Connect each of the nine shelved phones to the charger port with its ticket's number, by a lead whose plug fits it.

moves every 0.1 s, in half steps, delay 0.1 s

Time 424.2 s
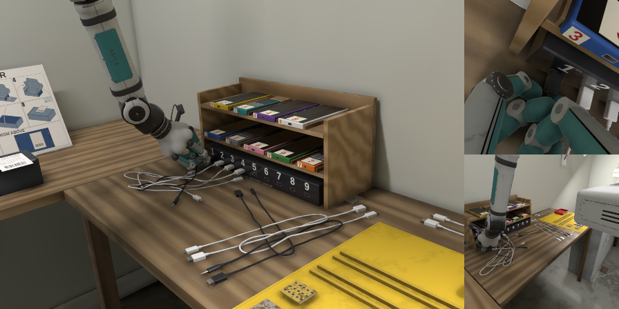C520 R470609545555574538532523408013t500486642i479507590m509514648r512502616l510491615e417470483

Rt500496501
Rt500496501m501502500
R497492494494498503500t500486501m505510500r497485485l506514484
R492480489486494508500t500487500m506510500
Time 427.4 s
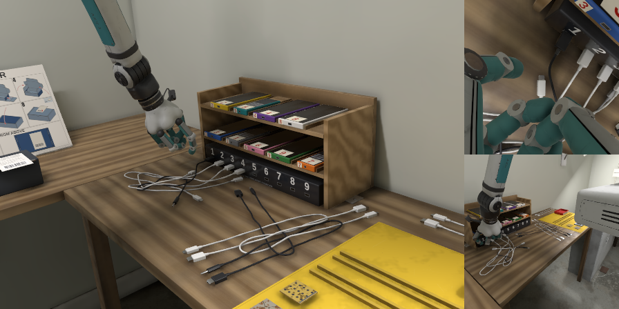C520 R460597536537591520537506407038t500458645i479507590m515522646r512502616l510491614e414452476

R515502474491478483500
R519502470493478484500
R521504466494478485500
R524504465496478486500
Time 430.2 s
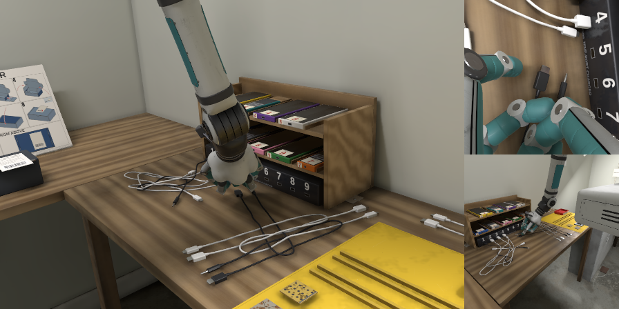C520 R495604489498578562598515485038t500457646i479507590m515522646r512502616l510491614e458463435

R510500483493484501500
R506498490496492500500
R502498497
R498498499
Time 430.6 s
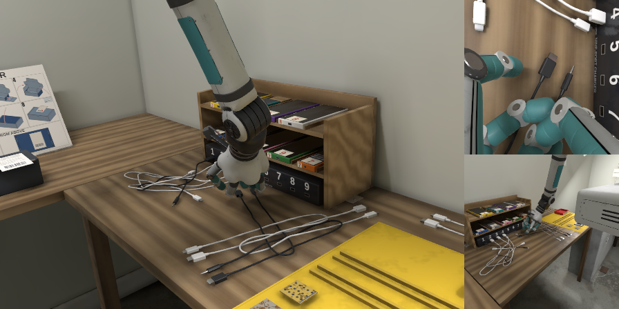C520 R497605486492581559599515494038t500457646i479507590m515522646r512502616l510491614e459463434

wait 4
R498498499
hold
hold
Rt500513500m494491500
Rt500519502
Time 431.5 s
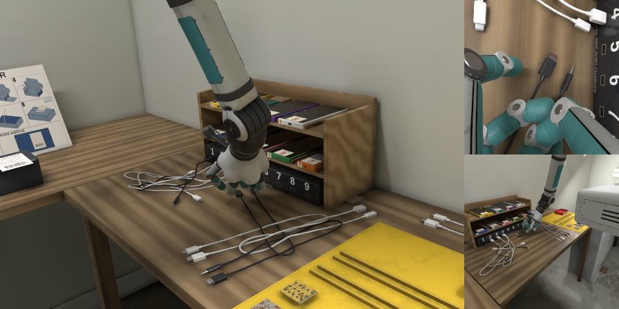C520 R497605486492581558599515494038t500457646i479507590m515522646r512502616l510491614e458463434

R498500499t500520501m494491500
Rt500515500
R498498499t500508499
Rt500504499
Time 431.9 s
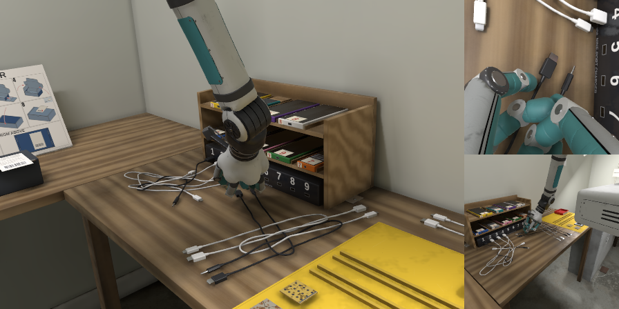C520 R497605486492581558599515494015t500481647i479507590m509512647r512502616l510491614e459464434

Rt500502499
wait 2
R498504503t500501499r499495496l502504496
R499512511
R497518517t500501499
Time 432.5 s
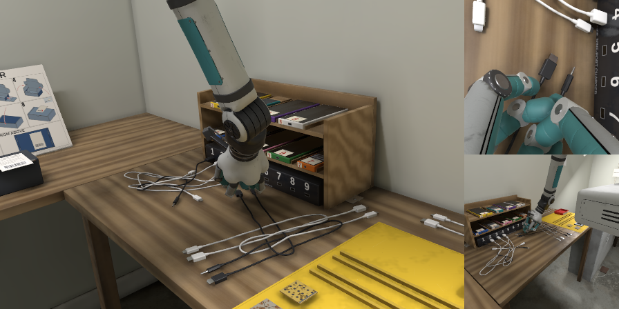C520 R497606487492581558599515494013t500483645i479507590m508512647r512502616l510491615e459465435

R496522519t500501499r499496496l502504496
R498520512t500501499
R497514505t500501499
R497510501t500501499
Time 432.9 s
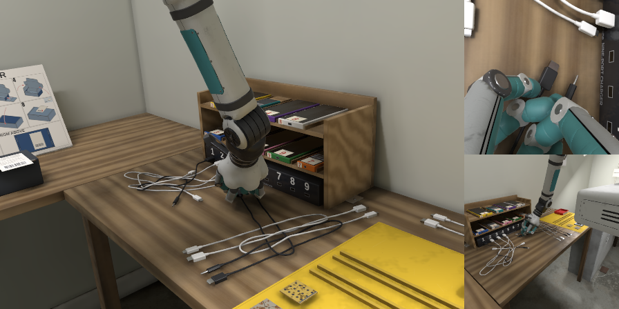C520 R497611490492581558599515494012t500485644i479507590m508512647r512502616l510491615e459469437

R498506499t500501499
R501502498t500502499
Rt500501499
hold
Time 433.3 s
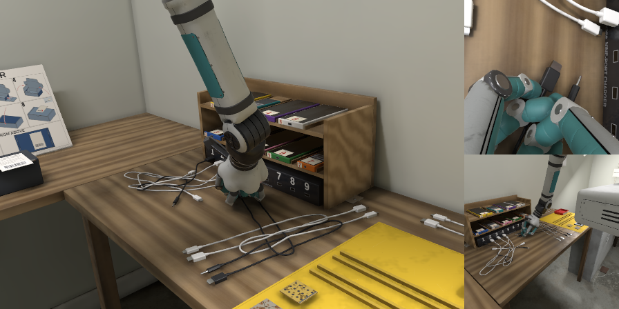C520 R497612490492581558599515494010t500486643i479507590m509511646r512502616l510491615e460470437

Rt500498500m498502501
Rt500508497m497499500
Rt500508496m496500499
Rt500508496m496500499
Rt500507496
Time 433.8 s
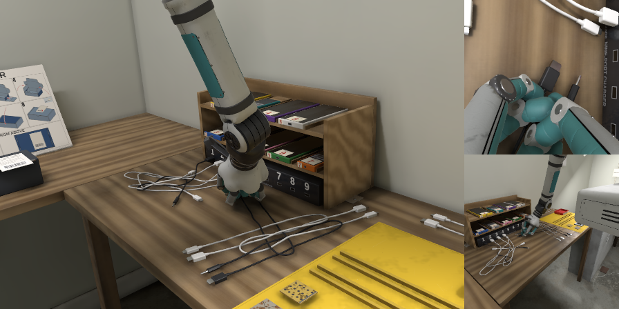C520 R497612490492581559599515494006t500492640i479507590m508510647r512502616l510491615e460470437

R497500498t500507497
Rt500506497
Rt500505498
Rt500504498m497500500
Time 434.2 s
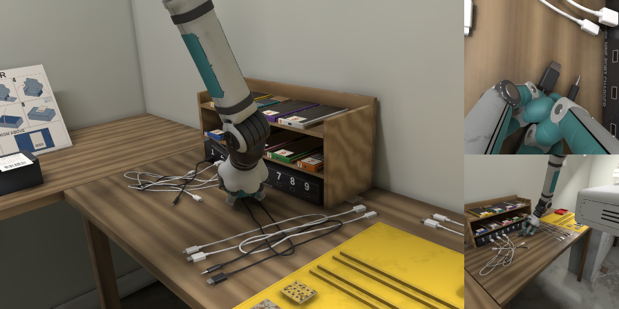C520 R497612490492581559599514494001t500498638i479507590m508510646r512503616l510492615e460470437

Rl502504496
Rt500503498
Rt500503498
Rm498500499
hold
Rt500503499
R497494498
R497486498t500503499
R500480500t500503499
R501480498t500503499m499500500
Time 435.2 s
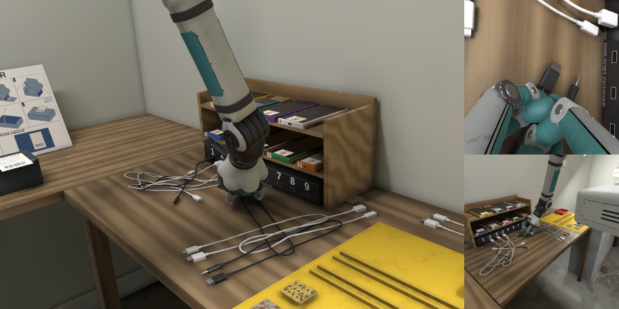C520 R497610490492581558599515494002t500497640i479508590m506510646r512503616l510492615e459468437

R499488497t500503499
hold
Rt500502498
R498498499t500501499
Rt500496501m502502500
Rm502501500
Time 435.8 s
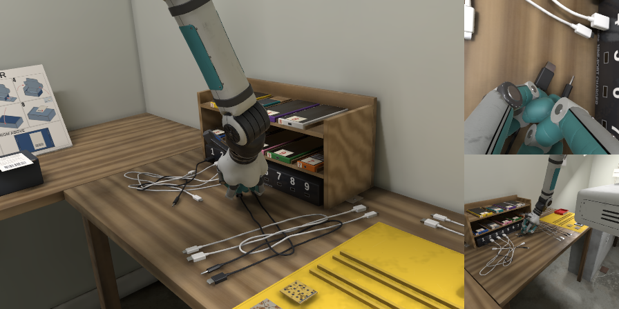C520 R497608490492581558599515494002t500497640i479508590m506510646r511503616l510492615e459467437

Rt500496501
Rt500496501m502501500
Rt500496501m502502500
Rt500496501
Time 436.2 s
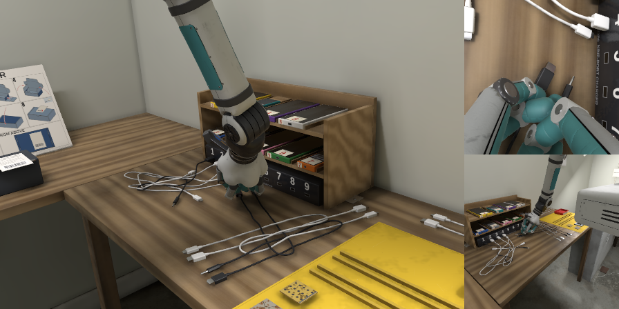C520 R497608490492581558599515494006t500492642i479507590m508511646r512503616l510491615e459467437

Rt500496501m502502500
Rt500496501m502502500
Rt500496501
Rt500496501m501502500
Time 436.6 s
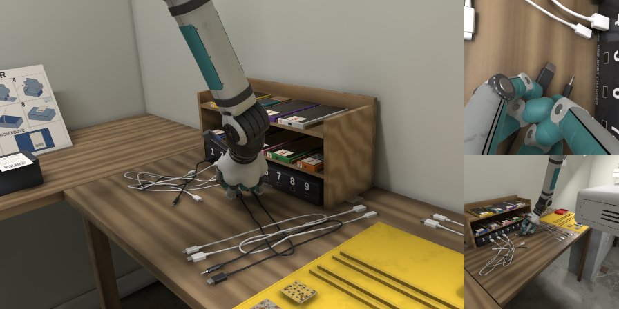C520 R497608490492581558599515494012t500487643i479507590m510514646r512503616l510491615e459467437

Rt500496501m502502500
Rt500496501m502503501
Rt500496501m502503501
Rt500499500
Rt500496500
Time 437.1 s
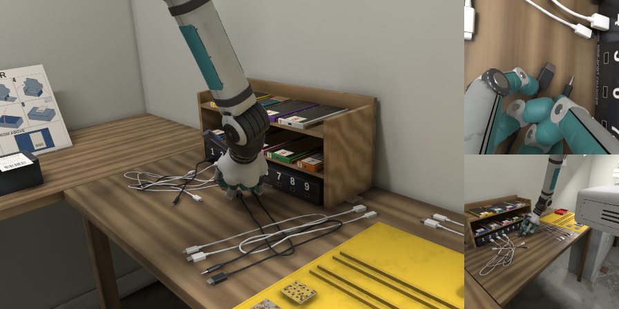C520 R497608490492581558599515494019t500481645i479507590m513518647r512503616l510491615e459467437

hold
Rt500496500
Rt500499500
Rt500500499
Rt500501499
Rt500501499
Rt500502499
Rt500502499
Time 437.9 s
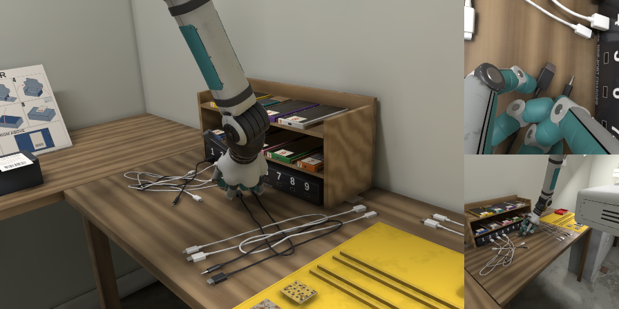C520 R497608490492581558599515494020t500479643i479507590m513518647r512503616l510491615e459467437

Rt500502499
Rt500502499
Rt500502499
R497498501t500501499
R495502513496500500500t500498500
R491506525490500497500t500497500
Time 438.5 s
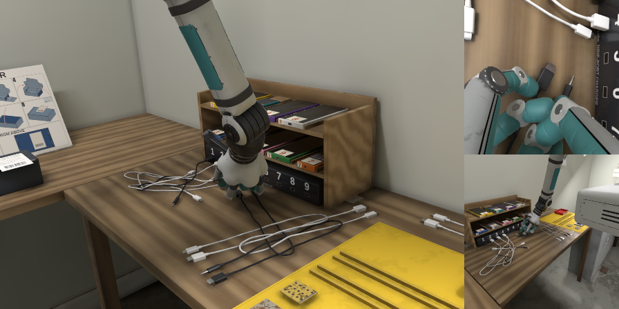C520 R497608491492581558599515494019t500481642i479507590m513518647r512503616l510491615e459467437

R492510518
R494512506
R499510497
R499502497
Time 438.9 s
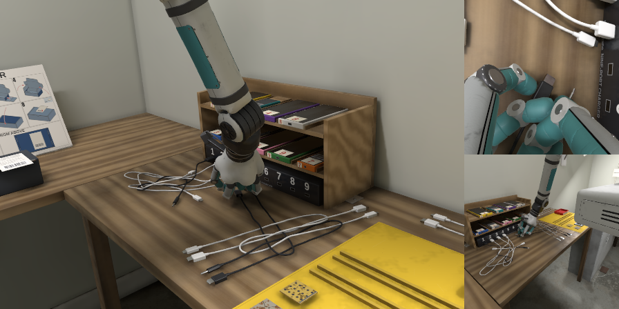C520 R495611494493583555599513493021t500478642i479507590m513518647r512503616l510491615e458468441

Rt500500499
hold
Rt500506498m499498500
Rt500503501
Rt500503501
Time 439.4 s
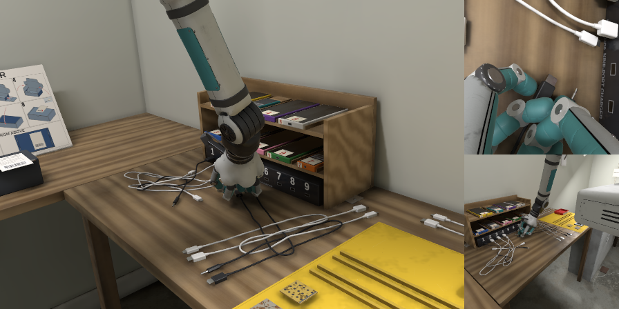C520 R495611494493583555599513493020t500480641i479507590m513518647r512503616l510491615e458468441

Rt500503501m498498500
Rt500504500
Rt500504500m498498500
Rt500505499m499498500
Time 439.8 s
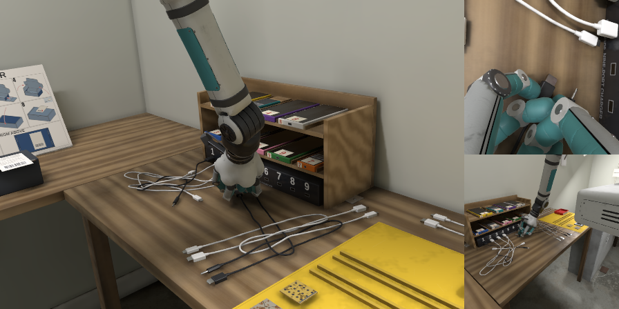C520 R495611494493583555599513493014t500485641i479507590m511515647r512503616l510491615e458468441

Rt500505499m499498500
Rt500505499m499498500
Rt500505499
Rt500505499
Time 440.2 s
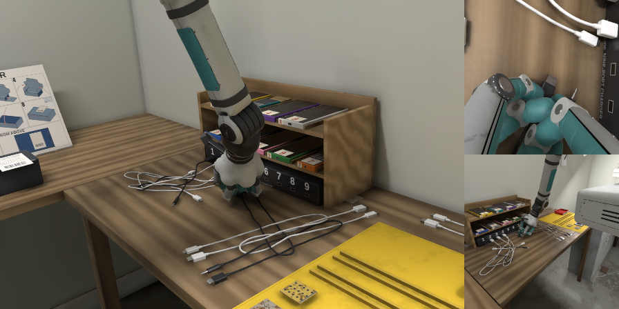C520 R495611494493583555599513493010t500490641i479507590m510514648r512503616l510491615e458468441

Rt500505499m499498500
Rt500505499
Rt500506498
R491500495500494500500t500506497
R481502494500488500500t500507496
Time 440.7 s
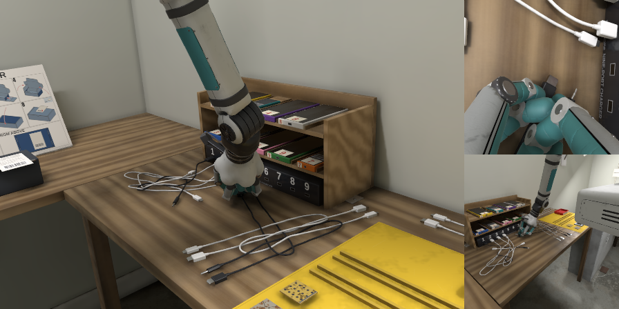C520 R495611494492583555599513494009t500493642i479507590m510515649r512503616l510491615e458468441

R466502490500480500500t500505498
R455500486497472501500t500504499
R452500483497470501500t500505499
R453502481500470500500t500507496
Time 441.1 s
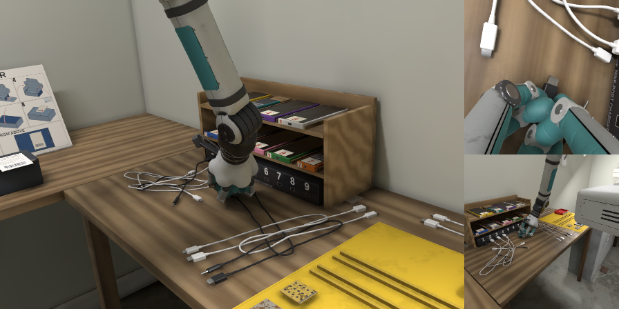C520 R489611492485584553599513507009t500496641i479507590m512517650r511503616l510491615e457467441

R457502474500470500500t500505497
R460502469499472502500t500502498
R463502463499472502500
R464502462499472502500
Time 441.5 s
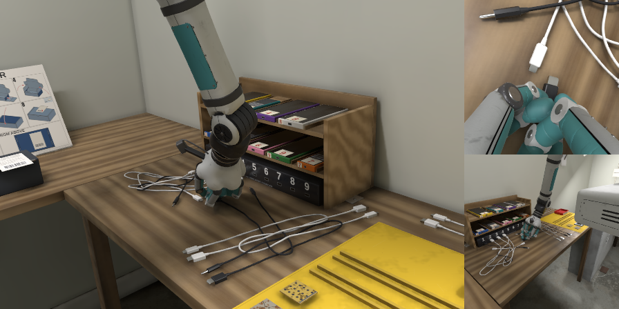C520 R480611487474584549595513528009t500497641i479507590m513518650r511503616l510492615e457466440

R464502462500472500500
R467502461500472500500
R471502458499474502500
R473502458499476502500
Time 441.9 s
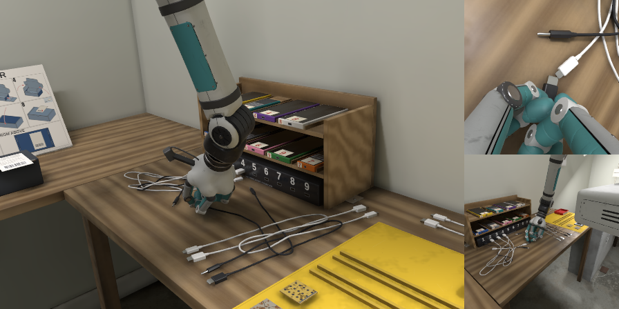C520 R473611478464583542586512549009t500497641i479507590m514517650r511503616l510492615e458465437

R474502456500476500500
R480502454498476499500
R485502462497482501500
R488502473499488502500
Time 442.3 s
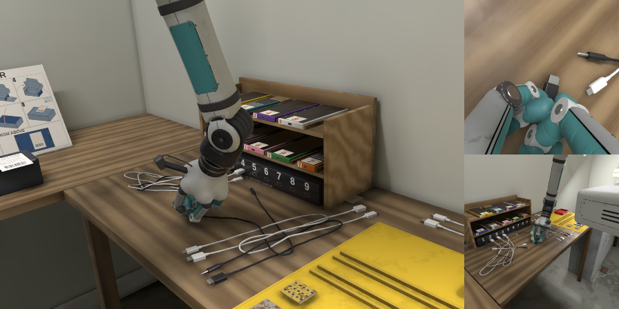C520 R469611470458583536578512562009t500497641i479507590m514517650r511503616l510492615e459464435

R491502483500492500500
hold
R497500496
hold
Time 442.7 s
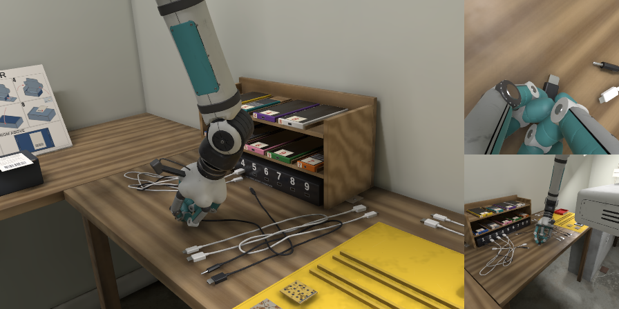C520 R467611467456583533574512566009t500496641i479507590m514517650r511503616l510492615e459464433

hold
Rt500497500m500503500
Rt500496501m499504500
Rm498504500
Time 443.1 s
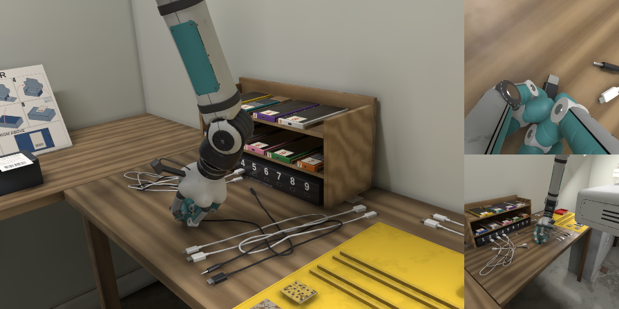C520 R467611466456583533574513566011t500495641i479507590m514518650r511503616l510491615e459464433

Rt500496501m499504500
Rt500496501m501502500
Rt500496501m502502500
Rt500496501m503501500
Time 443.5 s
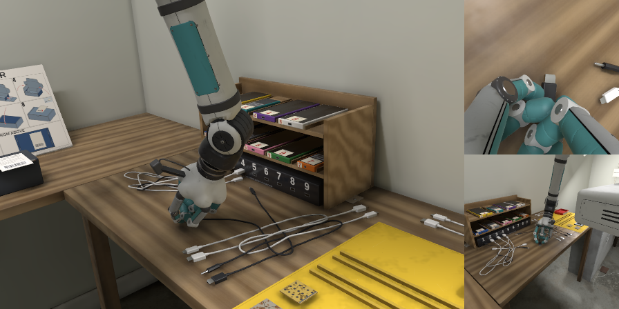C520 R467611466456583533574513566016t500490643i479507590m514521650r511503616l510491615e459464433

Rt500496501m503501500
Rt500496501m502502500
Rt500496501
Rt500496501m501502500
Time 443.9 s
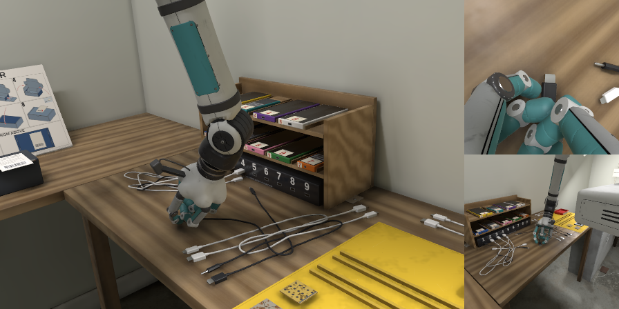C520 R467611466456583533574513566021t500485644i479507590m517523650r511503616l510491615e459464433

Rt500496501m502502500
R498496499t500492500m499498497r497485486l506514484
R502480497t500493499r497485485
R506462494
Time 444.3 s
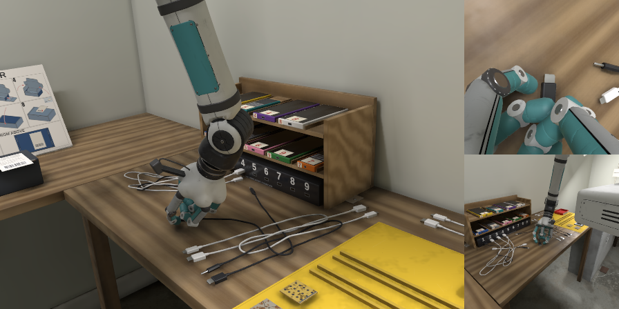C520 R467611466456583533574513566025t500478645i479508590m517523648r511502616l510492614e459464433

R516452488t500501497
R522452485t500503496
R513470489t500504496
Rt500502497
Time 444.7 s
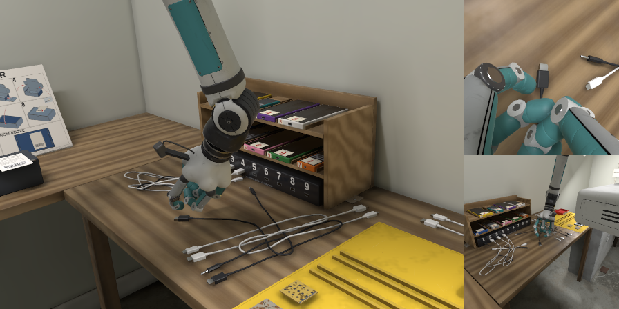C520 R471601464456584533574513566023t500478640i479508590m516521647r511502616l510492614e456457430

R500498500t500501498
hold
Rt500492500m495493500
Rt500482501
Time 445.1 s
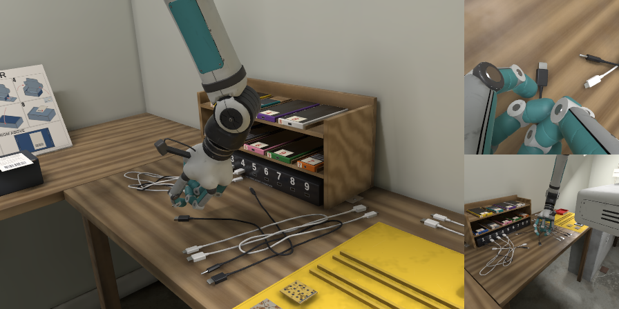C520 R471601464456583533574513566023t500478639i479508590m515520647r511502616l510492614e456457430

Rt500483501
hold
hold
hold
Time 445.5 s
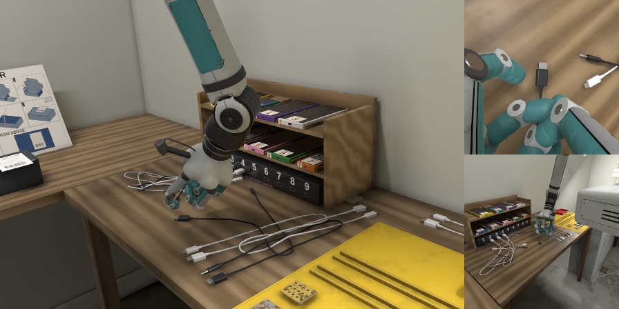C520 R471601464456583533574513566029t500461640i479508590m511515647r511502616l510492614e456457430

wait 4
R510500506498508499500
R522500514497516496500t500500501
R536502527498524495500t500499501
R545502534497532494500t500499501
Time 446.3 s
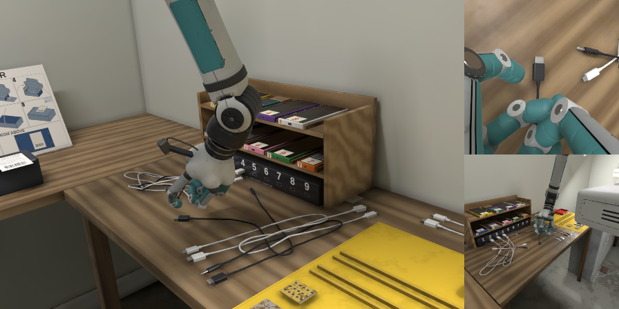C520 R474601467460585535579512560029t500461640i479508590m511514647r511502616l510492614e456457431

R549502536496534495500t500499501
R549502536496534495500t500499501
R549504536496536495500t500499501
R549502536494536494500t500499501
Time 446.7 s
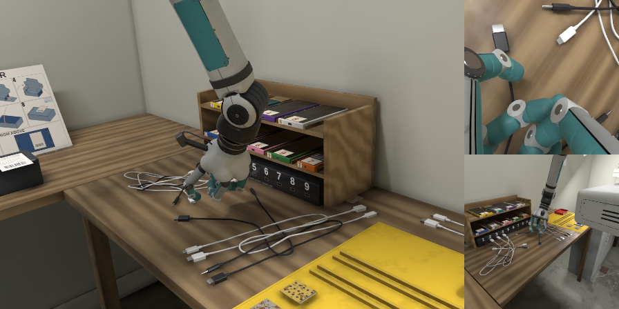C520 R486602475473587541592511537030t500459641i479508590m511514647r511502616l510492614e456459434

R550502537494534494500t500498501
R550502537496534495500t500498501
R549502536496536495500t500498502
R547502535494534494500t500498502
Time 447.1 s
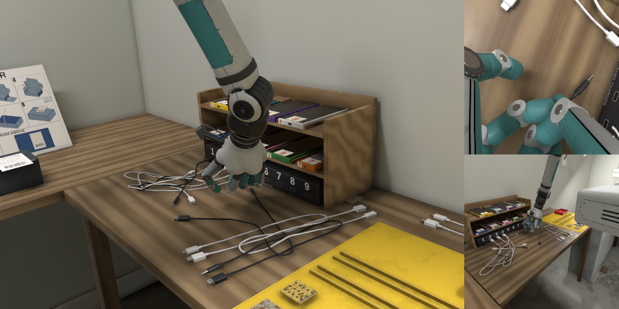C520 R496603483485589542599510514031t500458643i479508590m511514647r511502616l510492614e456460437

R537502528496526495500t500498502
R528500520497520498500t500497501
R515498511t500497501
hold
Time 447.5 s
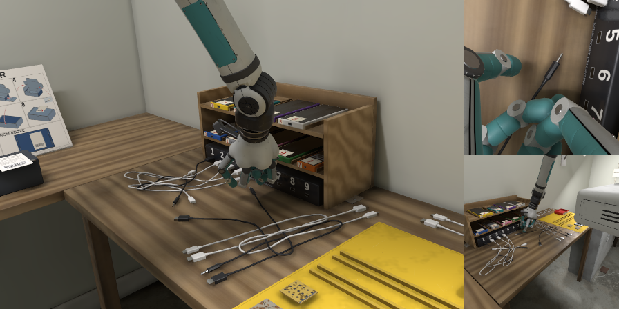C520 R505604490496591541599507493033t500455645i479508590m511514647r511502616l510492614e455462440

R499498497501500498500
Rt500499501
hold
Rt500494500
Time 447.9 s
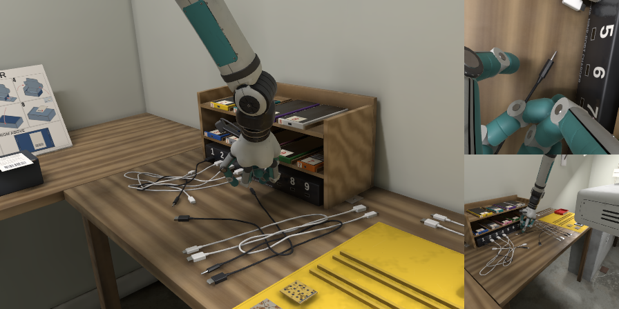C520 R506604490497591541599507492036t500451646i479508590m511514647r511502616l510492614e455462441

Rt500517500
Rt500521502
Rt500521501
Rt500516499
hold
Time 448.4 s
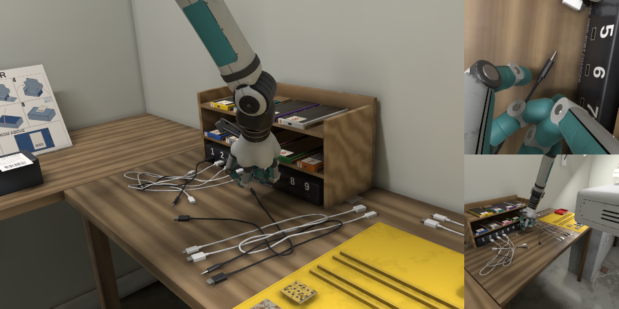C520 R506604490497591541599507492022t500472648i479508590m511514647r511502616l510492614e455462441

Rt500507499
hold
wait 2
R497504505500502500500t500500499r499495496l502504496
R495510513
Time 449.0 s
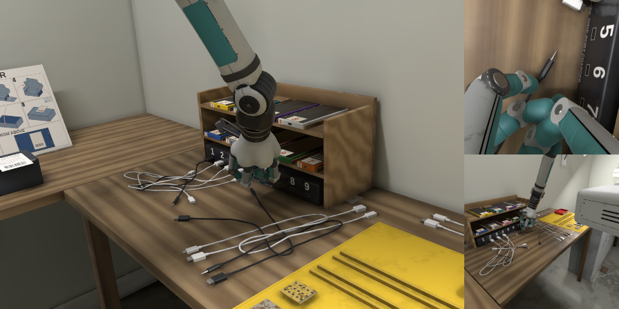C520 R506604490497591541599507491016t500481646i479508590m511514647r511502616l510492614e455463441

R491516520502502501500t500500499
R492518523t500502499r499496496l502504496
R494518515500502500500t500502499
R496516507t500502499
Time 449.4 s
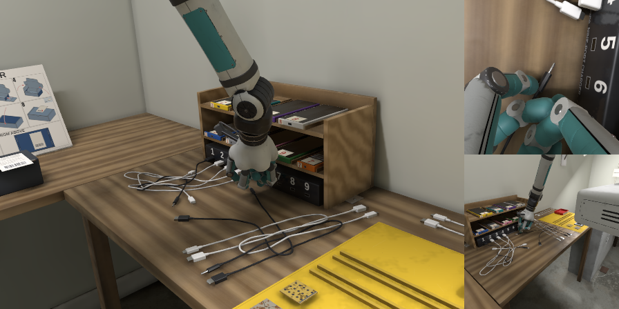C520 R504608495497591541599507490016t500481645i479507590m511514647r511502617l510491615e455466443

R497512501t500501499
R498506499t500501499
R499502497t500501499
Rt500501499
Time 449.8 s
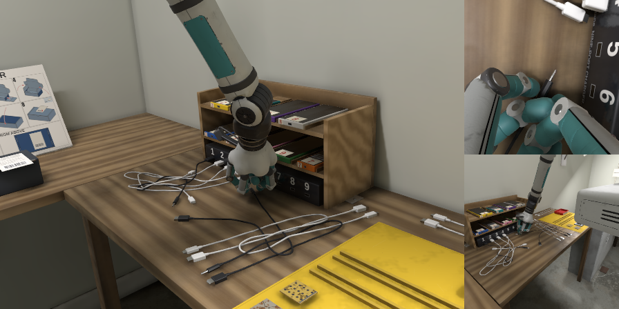C520 R504611496498591541599507490014t500483644i479507590m511514647r511503617l510491615e456468445

Rt500501499
hold
Rt500502501m498498500
hold
Rt500505499
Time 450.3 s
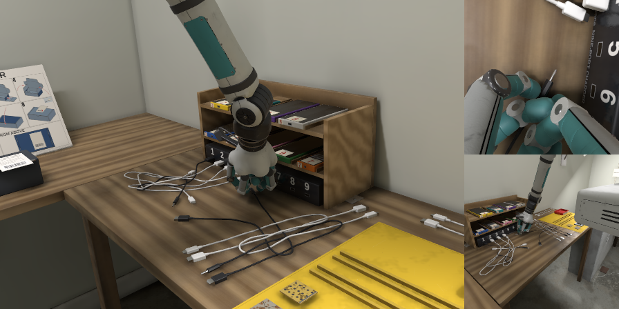C520 R504611496498591541599507490013t500485644i479507590m510514647r511503617l510491615e456468445

Rt500508496m499498500
Rt500508496m499498500
Rt500508496m499498500
Rt500508496m499498500
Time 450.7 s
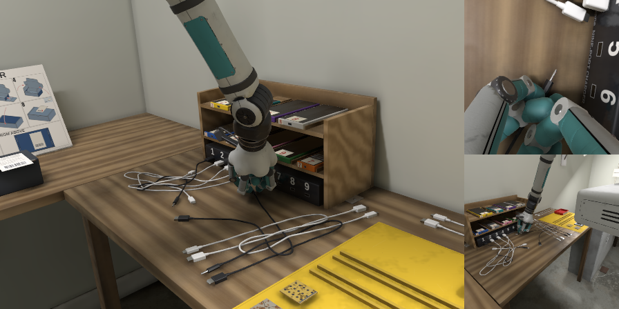C520 R504611496498591541599507490006t500492641i479507590m509512647r511503617l510491615e456468445

Rm498498500
Rm498498500
Rm498497499
Rm497496498
